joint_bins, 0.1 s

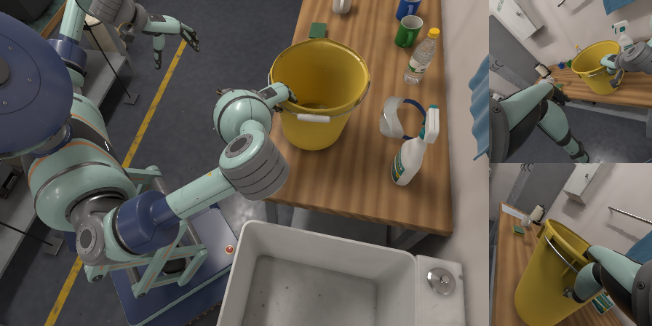R joints 120 20 -126 114 41 -66 113, 603 -46 1019, 38 -1 -92, 92 1 38, 3, tips 14 33 124, 21 49 125, 4 51 124, -13 53 122. L joints 117 50 -73 134 92 -101 84, 389 155 1183, 0 0 -100, -100 0 0, 96, tips 15 12 123, 21 -106 124, 4 -106 125, -13 -107 122. Torso joints 383. Camera 246 -562 1787, 18 47 -87, 85 -51 -10

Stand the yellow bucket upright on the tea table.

128 128 128 128 128 128 128 7 128 127 128 128 128 128 128 128 128 128 128 128 128 128 128 128 128 128 128 255 128 128 128 128 128 128 128 128 128 128 128 128 128
